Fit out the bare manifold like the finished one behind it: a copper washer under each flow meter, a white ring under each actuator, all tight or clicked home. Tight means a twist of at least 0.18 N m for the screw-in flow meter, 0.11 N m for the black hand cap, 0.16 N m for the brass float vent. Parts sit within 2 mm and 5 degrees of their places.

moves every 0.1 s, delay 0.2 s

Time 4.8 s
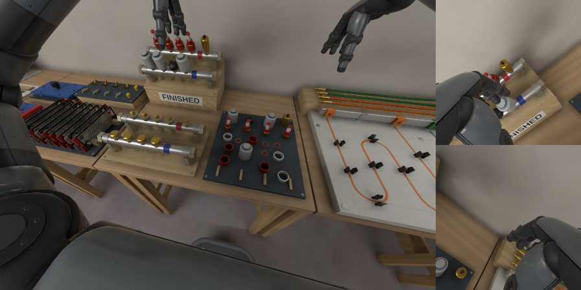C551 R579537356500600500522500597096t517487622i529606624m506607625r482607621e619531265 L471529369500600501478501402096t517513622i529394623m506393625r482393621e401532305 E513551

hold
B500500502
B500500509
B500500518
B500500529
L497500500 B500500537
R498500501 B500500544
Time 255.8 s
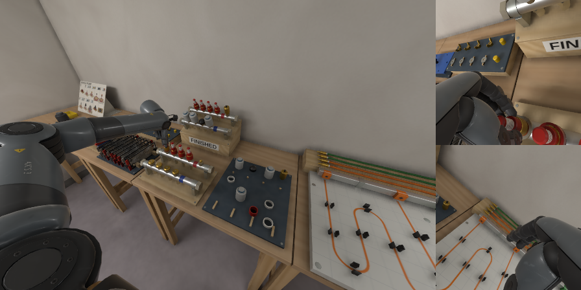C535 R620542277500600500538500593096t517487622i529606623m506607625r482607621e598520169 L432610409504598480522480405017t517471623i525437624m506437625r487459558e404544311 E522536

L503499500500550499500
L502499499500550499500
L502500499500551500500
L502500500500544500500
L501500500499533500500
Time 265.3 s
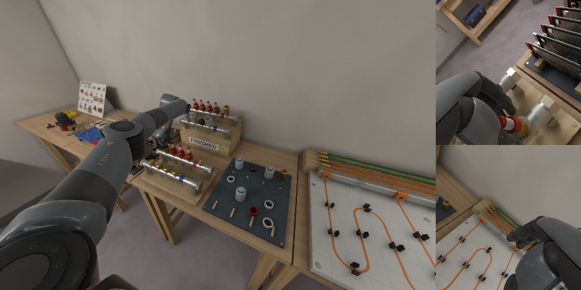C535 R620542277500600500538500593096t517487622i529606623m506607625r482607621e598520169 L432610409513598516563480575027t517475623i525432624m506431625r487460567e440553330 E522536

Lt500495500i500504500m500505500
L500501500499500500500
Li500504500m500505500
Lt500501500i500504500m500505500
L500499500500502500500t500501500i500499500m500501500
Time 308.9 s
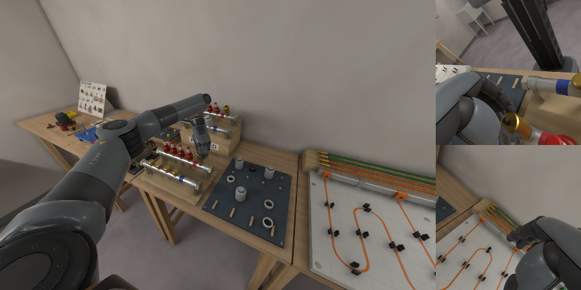C535 R620542277500600500538500593096t517487622i529606623m506607625r482607621e598520169 L481608386497600502462497593024t518474623i525433624m506435624r486457557e440552330 E522536

L499500501500501500500
hold
hold
L500501499510499502500t500491498i500506498m500507497
L501501497518496504500t500498500i500501500m500501500
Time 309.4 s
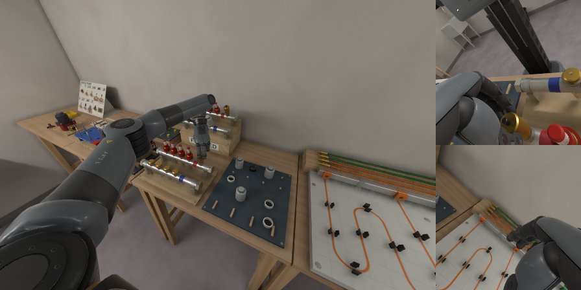C535 R620542277500600500538500593096t517487622i529606623m506607625r482607621e598520169 L481608386498600502472498596024t517474623i525433624m506435624r486457557e443551331 E522536

L501501497513485503500t500501500i500499500m500499500
L501501500505473501500t500500499i500498500m500498500
L501501502501461500500t501500499i500497500m500498500e479494492
L501500502500452500500t501501500i500497500m500497500
L500499501500448500500t501502500i500497500
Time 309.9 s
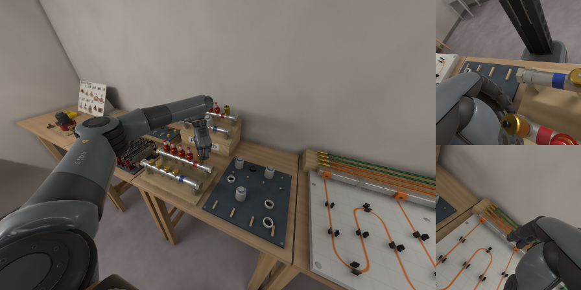C535 R620542277500600500538500593096t517487622i529606623m506607625r482607621e598520169 L481608385490598518452480586028t516477624i526431624m506433624r486457557e430549327 E522536

L499499501500448500500
L499500501500448500500i500500501m500498500r500500501e473487482
L500501502501448500500i500501500m500498500r500501505
L500500502501448500500t499500500i500501500m500498500
L500499501501449500500r500501505
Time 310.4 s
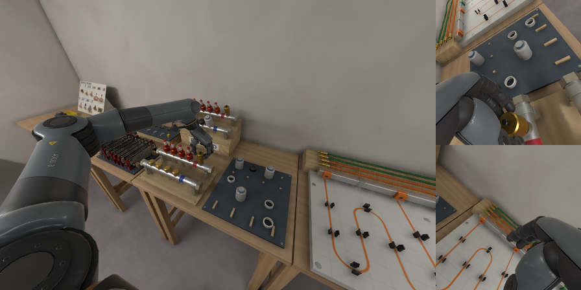C535 R620542277500600500538500593096t517487622i529606623m506607625r482607621e598520169 L481608385480598502403479511034t517479623i526428625m506430624r486457557e416544320 E522536

L499499501501450500500i500499500r500501505
L499499500501450500500r500501504
L499500500500450499500r500501503e497494496
L499500501500449499500
L499500501500448500500
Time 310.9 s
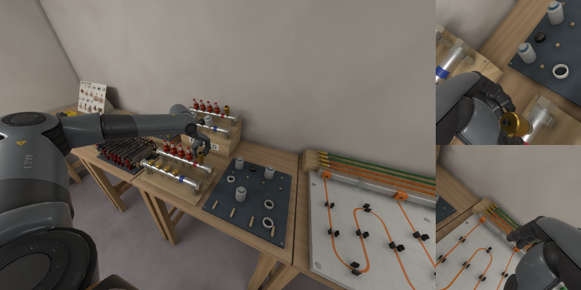C535 R620542277500600500538500593096t517487622i529606623m506607625r482607621e598520169 L481608385486598485437479425034t517479623i526428625m506428624r487459565e408540313 E522536

L498501500500449501500
L498500501501459501500
L499500501501471500500
L499500500500484500500
hold
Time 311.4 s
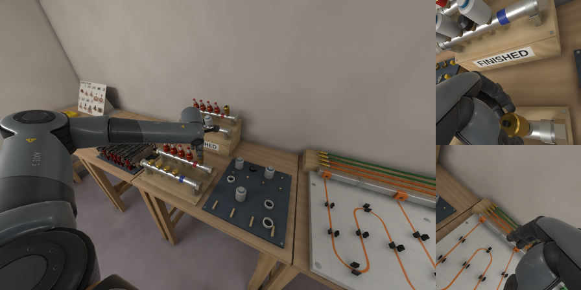C535 R620542277500600500538500593096t517487622i529606623m506607625r482607621e598520169 L480608385504598481520480404035t517479623i526428625m506428624r487460566e411540316 E522536

hold
Lt500498500i500502500m500502500
L501500499t500495500i500505500m500505500
hold
Lt500501500i500505500m500505500
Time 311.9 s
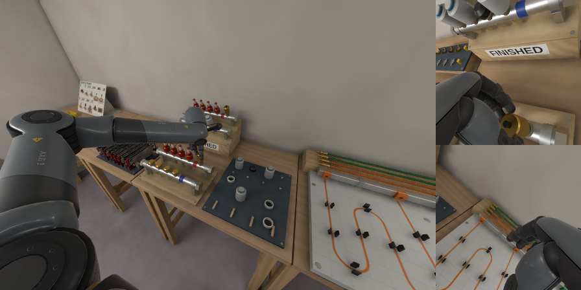C535 R620542277500600500538500593096t517487622i529606623m506607625r482607621e598520169 L480608386506598481533480408033t517479623i526429625m506429624r487460566e412540317 E522536

Li500500499m500505500
L500500501500502500500t501499500i500501500m500501500
L501500500500513500500t501491499i500504499m500502499r500500499
L502499499500527499500t501485498i499507499m500504498r500500497e492495493
L502500499499540499500t501489498i500505499
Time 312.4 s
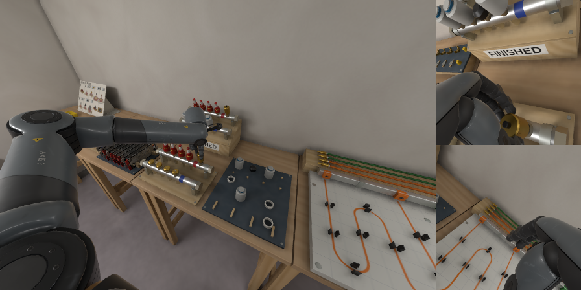C535 R620542277500600500538500593096t517487622i529606623m506607625r482607621e598520169 L480608385505598481529480406029t517478623i525432624m506434625r487460566e412540317 E522536

L502500499500549500500t501489498i499506499m500506498r500500497
L502500499500552500500t501488497i499507498m500507497r500500497
L502500499500551500500t501486496i499509498m500508497
L501500499500550499500t501484496m500509497r500500497
L501500499500550500500
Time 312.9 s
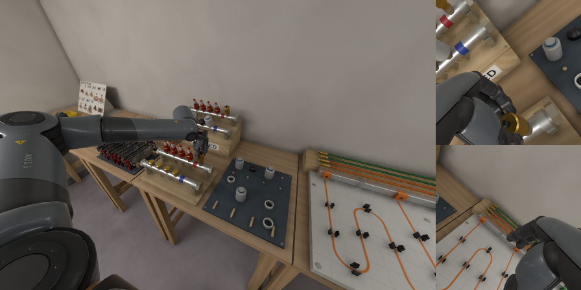C535 R620542277500600500538500593096t517487622i529606623m506607625r482607621e598520169 L481608385489598483450480416026t517475624i525432625m506434624r487460562e408539313 E522536

L500500499500550500500r500499497e513505512
L500500499499552500500m500508497
L500500499500554500500
L500500498500554500500t500484496r500499498e524510517
L500500498500554501500
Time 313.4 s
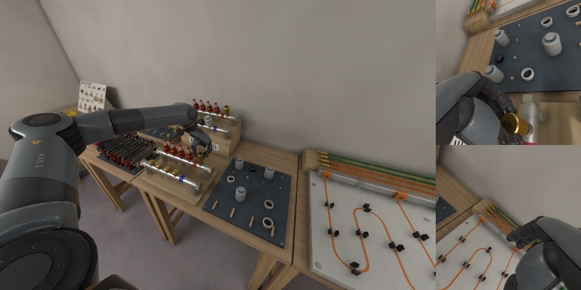C535 R620542277500600500538500593096t517487622i529606623m506607625r482607621e598520169 L481608385480598499402480493025t517475623i525433625m506434624r487459558e412542317 E522536

L500500498500554501500
L499500499500554501500e530508515
L499500499500554501500
L499499500500554501500
L498499500500554501500e523500508
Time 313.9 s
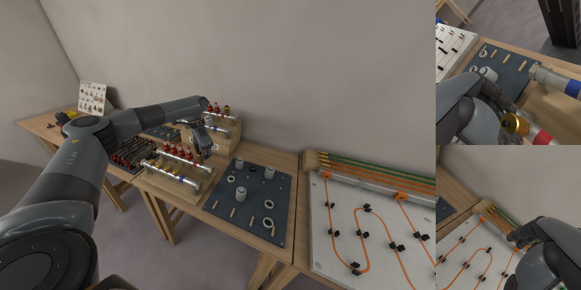C535 R620542277500600500538500593096t517487622i529606623m506607625r482607621e598520169 L481608385490598517443480580025t517475623i525433625m506434624r486458556e426547326 E522536

L498500501501554501500
L498500501501553501500
L498499502501546501500
L499500502501533502500
L500500501501519502500e501496500
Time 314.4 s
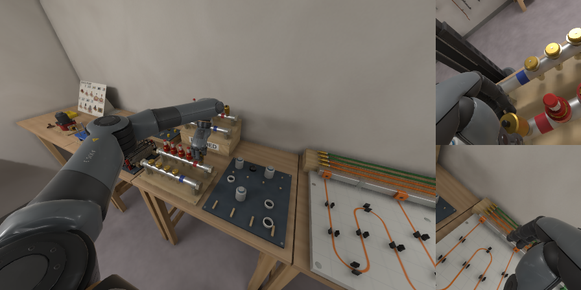C535 R620542277500600500538500593096t517487622i529606623m506607625r482607621e598520169 L481608385509598518537480591025t517475623i525433625m506434624r486458556e436549329 E522536

hold
hold
L500499501
Lt500486496m500507497r500499500
L500499501501499500500t500494499i500504499m500503499
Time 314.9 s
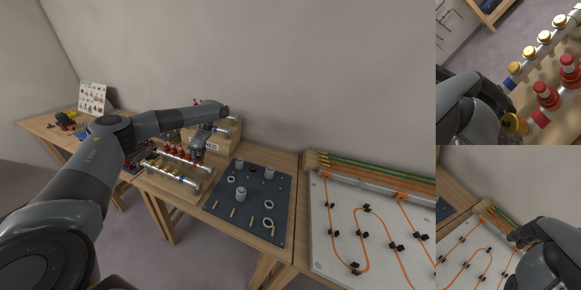C535 R620542277500600500538500593096t517487622i529606623m506607625r482607621e598520169 L481608385512598516557480580025t516475623i525433625m506434624r486458556e436548329 E522536

L500499500501498500500t500501500i500499500m500501500r500501500
L500499499501489500500m500499500r500501500
L501500499500476500500t500502500i500499500m500498500
L501500500500463500500t500502500i500498500m500498500
L501500500500453501500t500503500i500497500m500497500e497500500
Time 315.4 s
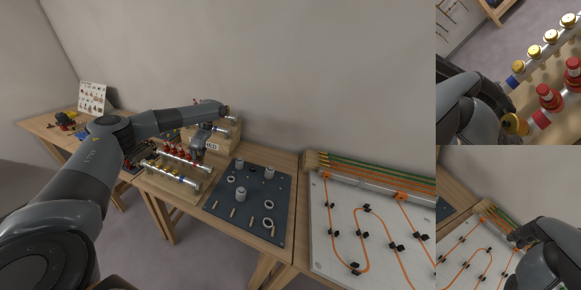C535 R620542277500600500538500593096t517487622i529606623m506607625r482607621e598520169 L481608385510598518547480586029t516477623i526431625m506432625r487458556e436548329 E522536

L501500500500448501500
L502499501500447500500t501501500m500497500r500501503
L501500500500447500500r500501505e478497492
L500500500500447500500t501499500r500501505
L500500501501447500500r500501506e471492487
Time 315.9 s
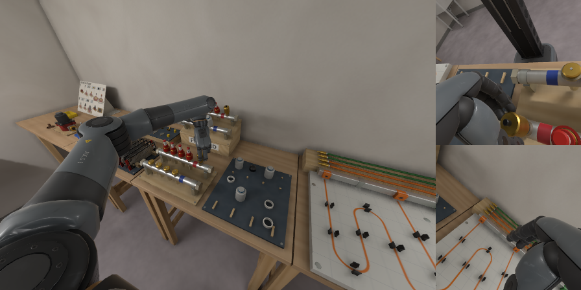C535 R620542277500600500538500593096t517487622i529606623m506607625r482607621e598520169 L481608385492598518460480589035t516479623i526428625m506428625r487459558e432549328 E522536

L500500502501447500500r500501505
L500500502500447500500r500500504
L500501501500447500500e474487482
L499501501501446500500r500500501
L499500501501447500500r500500501
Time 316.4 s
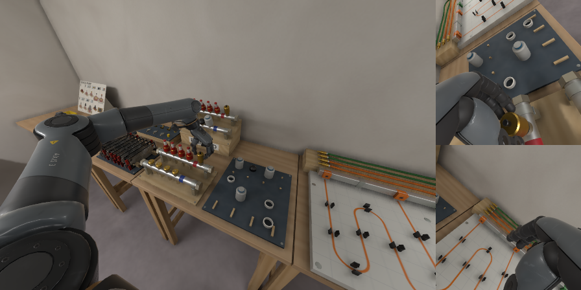C535 R620542277500600500538500593096t517487622i529606623m506607625r482607621e598520169 L481608385479598502403479513034t517478623i526428625m506428625r487460566e418545321 E522536

L500500501501448500500
L500500500501450500500
L500500500501450500500
L499500500501449500500e499496498
L498499500500448500500
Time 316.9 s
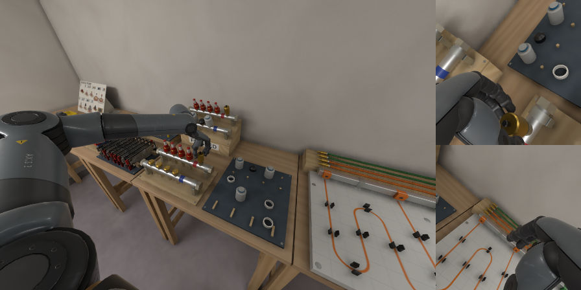C535 R620542277500600500538500593096t517487622i529606623m506607625r482607621e598520169 L481608385486598484436479426034t517478623i526428625m506428625r487460567e409539313 E522536

L498499501500447500500
L498500501501453500500
L499501501501465500500
L499501500500479500500
hold
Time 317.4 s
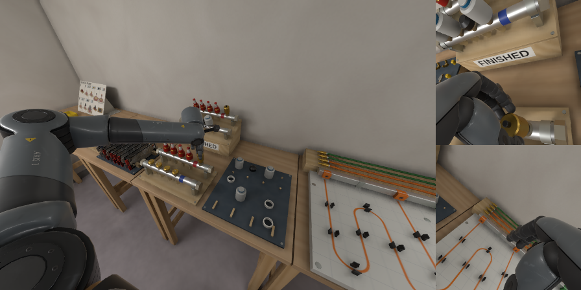C535 R620542277500600500538500593096t517487622i529606623m506607625r482607621e598520169 L480608385504598481521480404034t517478623i526428625m506428625r487460567e411539315 E522536

L500499500500498500500
hold
hold
Lt500495500i499506500m500506500
hold
Lt500501500i499506500m500506500
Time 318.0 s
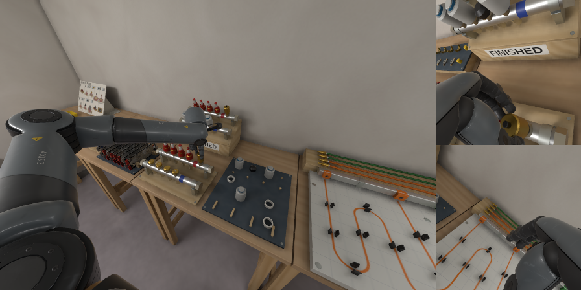C535 R620542277500600500538500593096t517487622i529606623m506607625r482607621e598520169 L480608386507598482533480408034t517479623i526428625m506428625r487460567e413540317 E522536

Li500502500m500506500
Lt500498499i500503499m500501499
L500500499499503500500t501489498i500505498m500502498r500500499
L501500499499514500500t501483497i499507498m500504498r500500497e497496497
L502500499500527500500t501485497m500505498
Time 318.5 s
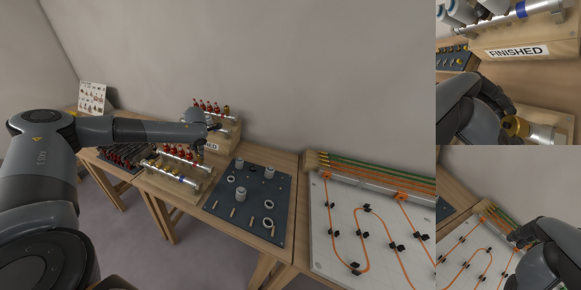C535 R620542277500600500538500593096t517487622i529606623m506607625r482607621e598520169 L480608386507598482533480408028t517479624i525433625m506435625r487460567e413540317 E522536

L502500499500540500500i499508498r500500497
L502500499500549500500t501488497m500506498r500500497
L502500499500551499500t501487497m500507498r500500497
L502500499500551499500t501484496i499510497m500508497r500500497e498498498
L501500499500550500500t502482495i499511497m500509497r500500497
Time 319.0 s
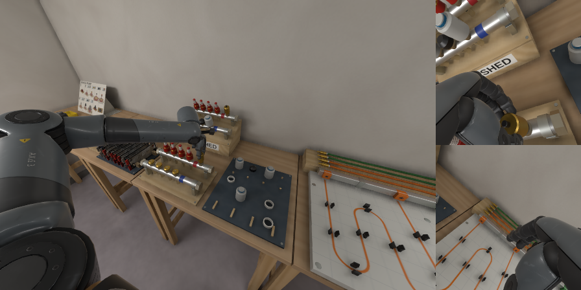C535 R620542277500600500538500593096t517487622i529606623m506607625r482607621e598520169 L481608385495598481477480405026t517475623i525433625m506434624r487460563e409539313 E522536

L501500499500550500500
L500500499500551500500r500499498
L500500499500552500500m500508497r500499498
L500500498499554501500e522509517
L500500498499554501500
